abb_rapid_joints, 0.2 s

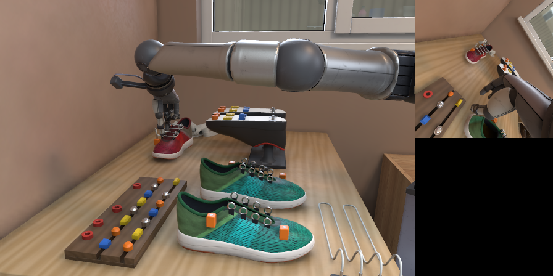R joints 96 6 -90 70 48 -79 73, 373 -558 179, -1 0 -100, -82 -57 1, 14, tips 13 21 105, 13 58 105, 6 36 62, -8 34 56. Torso joints 743. Base. Camera 855 112 382, -66 -70 -27, -73 68 0
MoveAbsJ [96.2,5.7,-89.7,69.6,48.3,-78.9,72.9], vmax, fine, tool0;
g_MoveTo 13.6;
Set_thumb [12.7,20.9,104.6];
Set_index [12.9,58.0,105.4];
Set_middle [5.6,36.3,62.1];
Set_ring [-8.4,34.0,55.7];
Set_torso [743.0];
Set_base [0.0,0.0,0.0];

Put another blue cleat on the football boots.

MoveAbsJ [89.8,10.1,-85.1,54.3,50.2,-81.0,85.1], vmax, fine, tool0;
g_MoveTo 13.9;
Set_thumb [12.1,20.7,104.9];
Set_index [12.5,57.5,105.4];
Set_middle [5.5,36.4,61.4];
Set_ring [-8.4,33.7,55.2];
Set_base [-0.1,-0.1,0.0];
